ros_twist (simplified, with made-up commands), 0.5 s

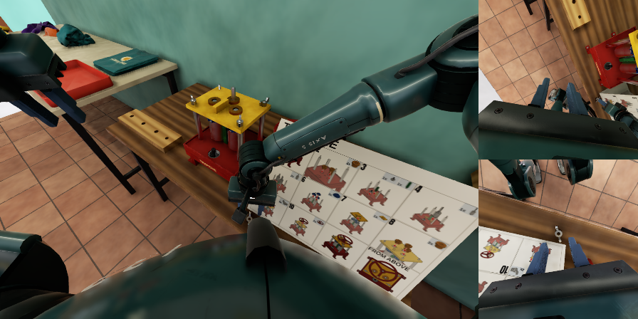R 336 1 72, 0 -1 -100, 3 100 -1, 40. L 334 342 356, 25 8 -96, 34 -94 1, 34. Base. Head 6 48. Camera 108 8 533, 67 7 -74, 11 -99 0

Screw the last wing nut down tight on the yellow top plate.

right_twist: {linear: {x: 0.000, y: 0.001, z: -0.016}, angular: {x: 0.00, y: 0.00, z: 0.00}}
right_gripper: {position: 0.040}
left_twist: {linear: {x: 0.000, y: 0.000, z: 0.000}, angular: {x: 0.00, y: 0.00, z: 0.00}}
left_gripper: {position: 0.034}
cmd_vel: {linear: {x: 0.000, y: 0.000}, angular: {z: 0.000}}
head: {pan: 0.00, tilt: 0.00}
